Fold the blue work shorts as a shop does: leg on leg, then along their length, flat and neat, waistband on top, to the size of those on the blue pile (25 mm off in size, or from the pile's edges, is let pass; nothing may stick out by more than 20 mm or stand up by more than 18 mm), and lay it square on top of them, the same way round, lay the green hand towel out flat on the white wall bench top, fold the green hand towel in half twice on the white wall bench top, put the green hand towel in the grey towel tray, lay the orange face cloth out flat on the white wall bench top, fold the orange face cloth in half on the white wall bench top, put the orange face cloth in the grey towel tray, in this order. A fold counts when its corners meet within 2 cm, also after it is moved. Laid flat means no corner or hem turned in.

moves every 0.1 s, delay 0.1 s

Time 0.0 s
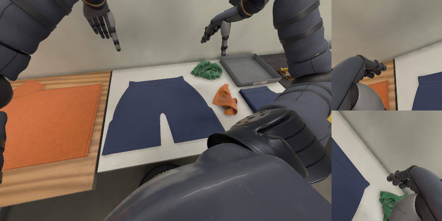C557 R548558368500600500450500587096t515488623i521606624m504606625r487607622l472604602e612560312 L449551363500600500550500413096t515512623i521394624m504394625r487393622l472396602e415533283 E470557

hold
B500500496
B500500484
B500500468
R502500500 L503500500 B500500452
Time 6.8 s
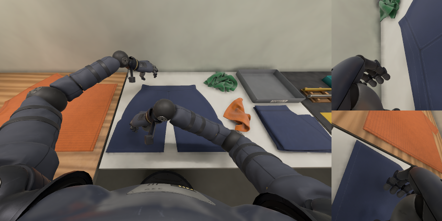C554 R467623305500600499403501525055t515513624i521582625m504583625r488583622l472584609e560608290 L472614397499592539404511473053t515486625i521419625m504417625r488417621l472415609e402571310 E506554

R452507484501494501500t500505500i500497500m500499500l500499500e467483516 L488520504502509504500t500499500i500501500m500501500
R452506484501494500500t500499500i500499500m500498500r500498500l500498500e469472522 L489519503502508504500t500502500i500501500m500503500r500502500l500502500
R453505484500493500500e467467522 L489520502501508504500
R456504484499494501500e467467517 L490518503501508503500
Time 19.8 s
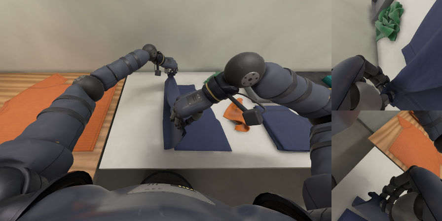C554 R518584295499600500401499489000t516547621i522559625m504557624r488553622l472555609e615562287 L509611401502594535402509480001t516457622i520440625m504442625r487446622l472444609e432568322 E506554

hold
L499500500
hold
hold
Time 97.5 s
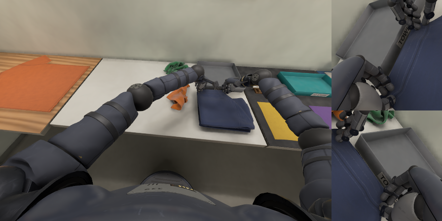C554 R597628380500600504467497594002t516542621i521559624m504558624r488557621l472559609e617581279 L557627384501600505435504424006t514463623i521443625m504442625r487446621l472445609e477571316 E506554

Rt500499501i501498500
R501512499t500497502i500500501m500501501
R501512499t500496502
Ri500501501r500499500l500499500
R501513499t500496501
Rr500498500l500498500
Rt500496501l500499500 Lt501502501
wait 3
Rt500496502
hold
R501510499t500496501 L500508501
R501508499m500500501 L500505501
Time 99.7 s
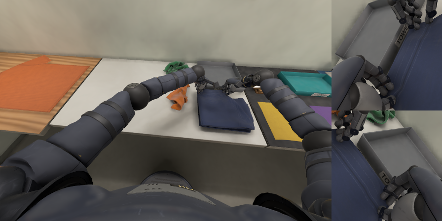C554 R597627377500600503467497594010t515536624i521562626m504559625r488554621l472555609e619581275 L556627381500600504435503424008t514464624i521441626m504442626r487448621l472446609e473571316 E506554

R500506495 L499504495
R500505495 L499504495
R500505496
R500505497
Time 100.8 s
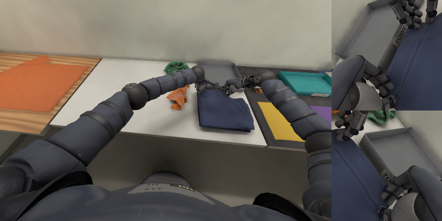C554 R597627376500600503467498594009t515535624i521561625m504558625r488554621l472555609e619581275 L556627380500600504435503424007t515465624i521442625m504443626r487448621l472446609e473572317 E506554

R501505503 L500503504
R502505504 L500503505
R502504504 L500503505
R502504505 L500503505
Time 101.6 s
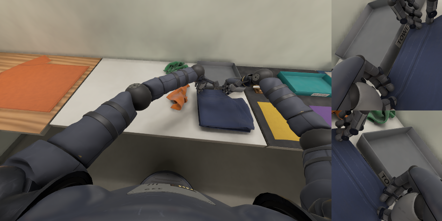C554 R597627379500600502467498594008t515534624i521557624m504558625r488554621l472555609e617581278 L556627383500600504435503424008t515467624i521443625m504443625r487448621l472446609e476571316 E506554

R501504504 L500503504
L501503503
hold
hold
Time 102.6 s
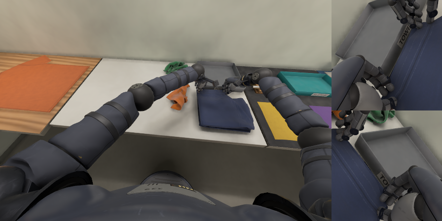C554 R597627381500600502467498594008t515534624i521557624m504558625r488554621l472555609e616581279 L556627384500600504435503424009t515467624i521443625m504443625r487448621l472446609e478570315 E506554

R501503506 L500503506
R501503506 L501503506
R501504506 L501503505
L501503504
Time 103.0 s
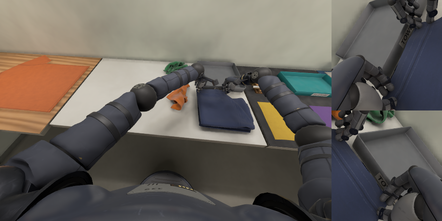C554 R598628382500600502467498594009t515534624i521557624m504558625r488554621l472555609e615580281 L556627386500600504435503424009t515468625i521443625m504443625r487448621l472446609e481570314 E506554

L501503503
hold
hold
R500486501 L500485501
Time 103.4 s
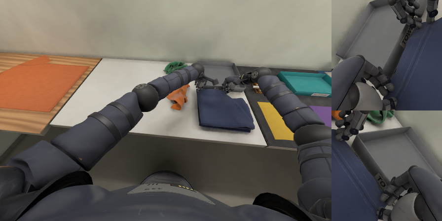C554 R598628383500600502467498594009t516534624i521557625m504558625r488554621l472555609e615580281 L556627386500600504435503424010t515468625i521443625m504443625r487448621l472446609e482569313 E506554

R500469500 L499469500e483484512
R500463499502502500500t500499500i500502500m500502500r500503501l500503500 L492463499500496499500t500499500i500498500m500498500r500497500l500497500e475480516
R499468496504505500500t500497500i500503500m500504500r500507501l500507500 L483466497499493499500t500502500i500497500m500496500r500493500l500494500
R498476496505505500500t500492500i500508500m500509500r500508500l500513500 L472472497499492500500t500509500i500491500m500489500r500490500l500485500
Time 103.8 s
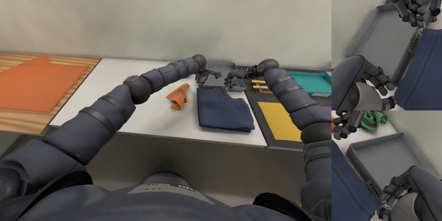C554 R597615382500600504470496595012t515533624i521560625m504560625r488557622l472558609e618576279 L553614385500600503439503421009t515466624i521441625m504442625r487445621l472443609e472563319 E506554

R497483497504504500500t500496500i500504500m500505500r500508500l500507500 L463480498499492500500t500504500i500496500m500495500r500491500l500491500
R497488497504504501500t500492500i500508500m500508500r500509500l500509500 L458485498499493500500t500509500i500491500m500491500r500490500l501490500
R498490497503504501500t500496500i500503500m500503500 L457486498499494500500t500503500i500497500m500497500l500496500
R498490496503503500500t500493500i500506500m500506500r500508500l500508500 L457486497499495500500t500507500i500493500m500493500r500491500l500492500e456493505
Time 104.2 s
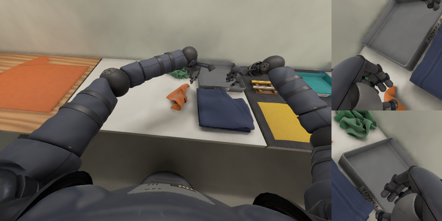C554 R596609380500599510476490597027t515526624i521568625m504568625r488567622l472569609e621575275 L536607384500600503448502415026t515474624i521432625m504432625r487433621l473431609e452561323 E506554

R498490496503503500500t500497500m500503500r500504500l500504500 L458486496499496500500t500503500i500498500m500498500r500496500l500496500e458491503
R498491497502503500500t500495500i500505500m500505500r500505500l500505500 L457487497499496500500t500505500i500495500m500495500r500494500l500494500
R498491498502502500500i500504500r500504500l501504500 L457488497499496500500r500497500l500497500
R497491497502502500500t500496500m500504500r500504500 L457488497499496500500t500504500i500495500m500496500r500496500l500496500
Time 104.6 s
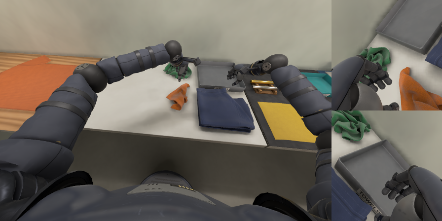C554 R596604379501599514480486597037t515521624i521573625m504573625r488573622l472575609e622574274 L517600383500600502453502412036t515478624i521428625m504427626r487427621l472425609e434558323 E506554

R498492496502502500500t500496500i500503500m500504500r500504500l500504500 L457488497499496500500t500504500m500497500r500497500l500497500
R498492496502502500500 L457488497499496501500i500497500m500497500r500497500l500497500
R498492497502502500500t500497500i500503500m500503500r500503500l500503500 L458488497499497500500t500504500i500497500m500497500r500497500l500497500e466493491
R498492497502502500500 L458488497499497500500m500497500e464492488
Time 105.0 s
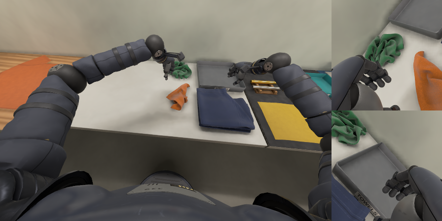C554 R595600378501599517483483597044t515517624i521576625m504577625r488577622l472579609e623574272 L499595381500600501458501409043t515482624i521424625m504424626r487423621l472421609e418556320 E506554

R497492497502502500500t500497500i500503500m500502500r500503500l500503500 L457489497499496500500t500503500i500497500m500497500r500497500l500497500e466492487
R498492497502502500500l500502500 L457489497499496500500
R498492497502502500500t500497500i500503500m500502500r500503500l500503500 L457489497499497500500t500503500i500497500m500497500r500497500l500497500
R498492497502502501500m500502500 L457488498500497501500
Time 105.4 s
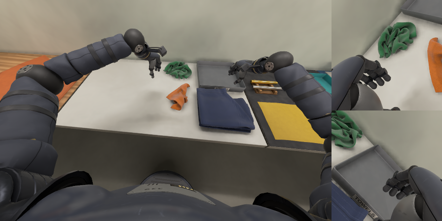C554 R594597377502598520486480597050t515515624i521579625m504579625r487580622l472582609e624573271 L480590380501600501463501407049t515485624i521421625m504421626r487420621l472418609e404554314 E506554

R498491497502502501500t500497500i500503500m500503500r500502500l500502500 L457488497500497501500t500503500i500497500m500497500r500497500l500497500
R498491497502502500500 L457488497499497500500
R498492497502502500500t500497500i500502500m500503500r500502500l500502500 L457488497499497500500t500503500i500498500m500498500r500497500l500498500
R498492497502502500500 L457488497500497500500
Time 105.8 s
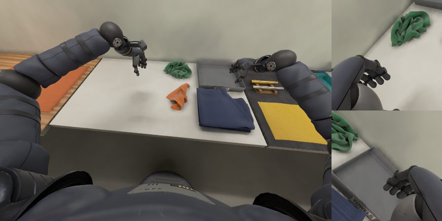C554 R593593376502597523490477597055t515512624i521582625m504582625r487582622l472584609e625573270 L462585379500600500468500405055t515488624i521418625m504418626r487417621l472415609e392552306 E506554

R498492497501502500500t500497500i500502500m500502500r500503500l500502500 L457489497500497500500t500503500i500498500m500498500r500498500l500498500e476493479
R498492496501502500500 L457489497499497500500
R498492497502502500500m500501500l500501500 L460489497499497500500
L475493498
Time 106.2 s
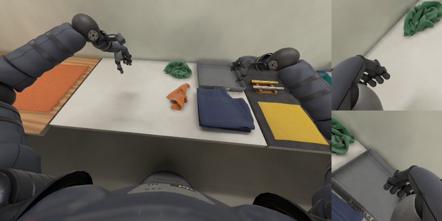C554 R592590375502597525492475596060t514509624i521584625m504584625r487585622l472587609e626572269 L444580377500600500472500404059t514491624i521416625m504416626r487416621l472413609e383550297 E506554

L492497500500499500500
R500500500
hold
L500500500
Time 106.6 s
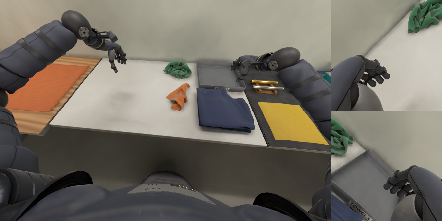C554 R592590374502597526493475596060t515509624i521584625m504584625r487585622l472587609e626572269 L441580377500600500473500404060t514491624i521416625m504416626r487416621l472413609e382550296 E506554

hold
L499499499
R500499499
L500499499
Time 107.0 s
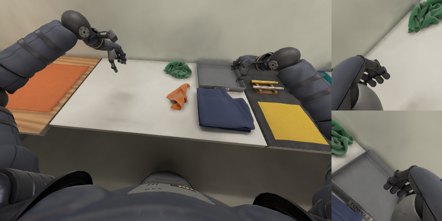C554 R592589374502597526493475596060t515509624i521584625m504584625r487585622l472587609e626572269 L441579377500600500473500404060t514491624i521416625m504416626r487416621l472413609e382550296 E506554

hold
R499500500
hold
R502504491499501500500t501504500i500498500m500499500r500497500l500497500
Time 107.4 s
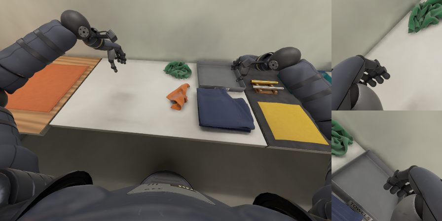C554 R592589374502597526493475596060t515509624i521584625m504584625r487585622l472587609e626572269 L441579377500600500473500404060t514491624i521416625m504416626r487416621l472413609e382550296 E506554

R506510474498504501500t501510500i500495500m500498500e513494477
R509514462497506502500t500505500m500495500r500495500l500496500e517493467
R510515457496507503500t500507500m500498500l500497500
R510515458496508503500t501514498i500492499m500495499r500494500l500495500
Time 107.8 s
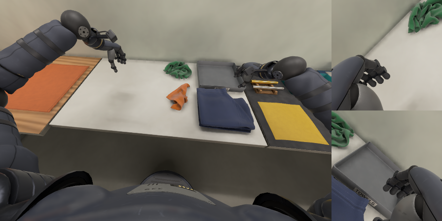C554 R595594360502598522501478598049t515516624i521579625m504581625r487580622l472582609e632570257 L441579377500600500473500404060t514491624i521416625m504416626r487416621l472413609e381550296 E506554

R510516460495508503500t500499500i500499500m500498500
R509517460495508503500t500507499i500495500m500496500r500494500l500494500
R509518460495508503500t499498501i500498501r500497500l500498500
R509520461494510503500i500496500m500490500r500495500l500496500
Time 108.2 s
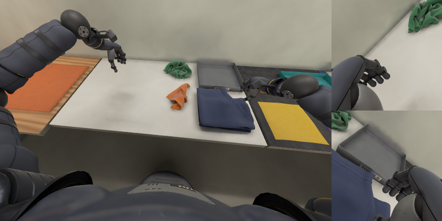C554 R599602342500599515514485598038t515523624i521574625m504577625r487574622l472576609e637563241 L441579377500600500473500404060t514491624i521416625m504416626r487416621l472413609e382550296 E506554

R508523463493511504500t500501501i500496500m500490500r500494500l500496500
R506526465494509503500t500503500i500495500m500489500l500490500
R505530468497505502500t500504500m500495500r500494500l501495500
R504534472t500510500i500490500m500495500r500494500l501495500
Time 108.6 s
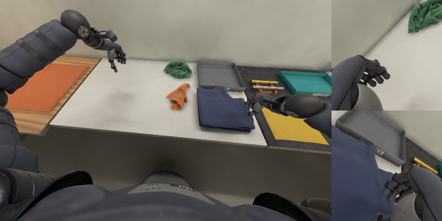C554 R602613327497600508527493596028t515524624i521569625m504566625r487568622l472569610e639554230 L441579377500600500473500404060t514491624i521416625m504416626r487416621l472413609e382550296 E506554

R502538476i500495500m500495500r500494500l500494500
R500530483t500504500i500495500r500495500l500495500
R500515493t500502500m500499500r500496500l500495500
Rt501508498i500494499m500498499r500494500l500494500
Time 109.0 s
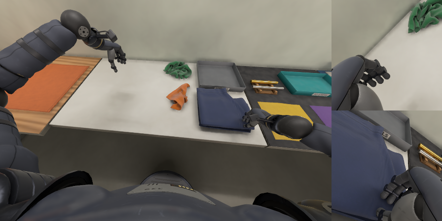C554 R602625320497600508527493596015t515532624i521563625m504561625r487562622l472564610e639551227 L441579377500600500473500404060t514491624i521416625m504416626r487416621l472413609e381550296 E506554

R500500500t502517494i500490497m500496498
Rt502522492i499487496m500494498r500496500
Rt501515494i499491497r500497500l500498500
Rt500505498i500496499
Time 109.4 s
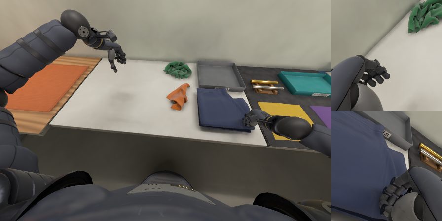C554 R602625320497600508527493596000t516546620i520555624m504556623r487556622l472558610e639551228 L441579377500600500473500404060t514491624i521416625m504416626r487416621l472413609e382550296 E506554

R500502501t500501500i500497499r500498499l500498500
R500503501t500497501i500498500m500501501r500498499
R500503500t500495502i500499500l501498500
R500503500t500495502i500500501r500498500
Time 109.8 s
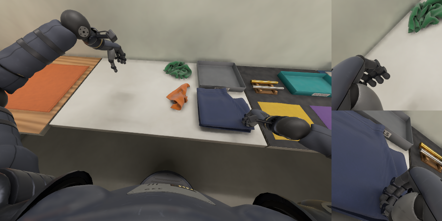C554 R602626320497600508527493596000t516543621i521555624m504556624r487554621l472556610e639552228 L441579377500600500473500404060t514491624i521416625m504416626r487416621l472413609e382550296 E506554

R500503500t500495502i500501500m500501501
R500503500t500495502i500502501l500499500
R500503500m500501501
R500504500t500495502
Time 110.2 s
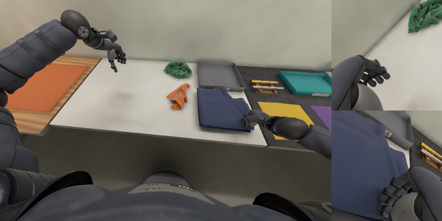C554 R602626320497600508527493596000t516540622i521555624m504556624r487553621l473555610e639553228 L441579377500600500473500404060t514491624i521416625m504416626r487416621l472413609e382550296 E506554

hold
R500504500l500499500
Rr500499500
R500505500
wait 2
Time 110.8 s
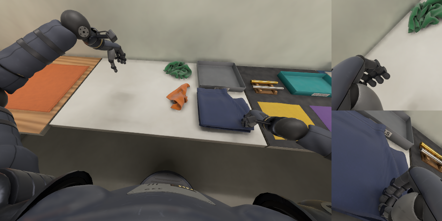C554 R602627320497600509527492596000t516540623i520554624m504555624r487552621l472554610e639553228 L441579377500600500473500404060t514491624i521416625m504416626r487416621l472413609e382550296 E506554

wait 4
R500487500r500501500l500501500
R499470500t499494501i501505501m500504501r500505500l500505500
R495463503501496499500t499491501i500509501m500508501r500508500l500511500
R489466506501492498500t500495500i500505500m500505500r500509500l499508500
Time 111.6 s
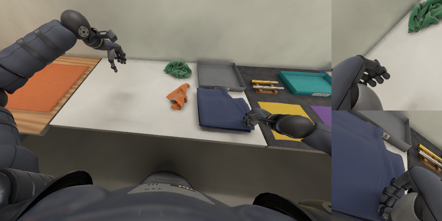C554 R602619320497600508526493596007t515536624i521558625m504558625r487554621l472557610e638549226 L441579377500600500473500404060t514491624i521416625m504416626r487416621l472413609e381550296 E506554

R479472511501490497500t500490500i500511500m500510500r500509500l500510500
R471478516502490498500t500497500i500503500m500503500r500507500l500505500
R467481519502492498500t500491500i500509500m500509500r500510500l501509500
R466482519502493498500t500497500i500503500m500503500r500506500l500505500
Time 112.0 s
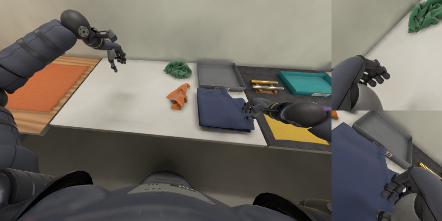C554 R592607326499599511512490599024t515527624i521567625m504566625r487565621l472567610e638557233 L441579377500600500473500404060t514491624i521416625m504416626r487416621l472413609e382550296 E506554

R465483519501493499500t500492500i500508500m500508500r500509500l500509500
R465485519501494499500t500497500i500503500m500503500r500504500l500504499
R465485519502494499500t500493500i500506500m500506500r500507500l500507499
R465485519501494499500t500496500i500503500m500503500r500503500l500503500e483519543
